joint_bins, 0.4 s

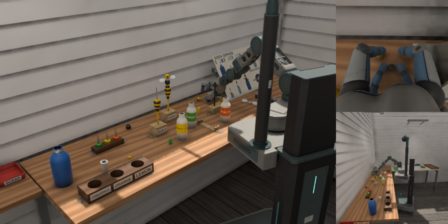R joints 67 -74 51 92 -9 -13 125, 735 -20 54, 72 25 -65, -19 -82 -54, 50, tips 0 -35 158, 34 0 158, 0 34 158, -35 0 158. Torso joints 585. Base. Camera -1090 977 859, 85 -34 -41, -38 -92 -3

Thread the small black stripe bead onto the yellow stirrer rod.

131 124 140 121 128 123 128 79 128 128 128 128 128 128 128 128 128 128 128 128 129 128 128 128
